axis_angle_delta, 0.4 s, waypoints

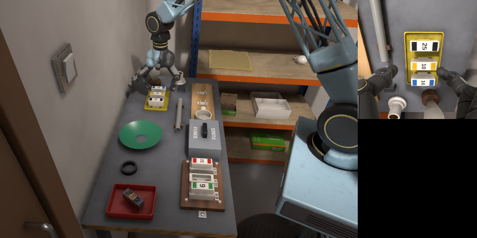R 734 -174 85, 0 0 -100, 94 35 0, 78, tips 0 -52 176, 30 125 157, 0 50 178, -30 124 157. Camera 244 669 676, 33 -71 -62, -89 -45 3

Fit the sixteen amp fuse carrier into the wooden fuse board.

position: 2.3 -4.7 0.0; rotation: -0.14 -0.14 0.98 2.7; gripper: 7.8; thumb: 0.0 0.0 0.0; index: 0.0 0.0 0.0; middle: 0.0 0.0 0.0; ring: 0.0 0.0 0.1
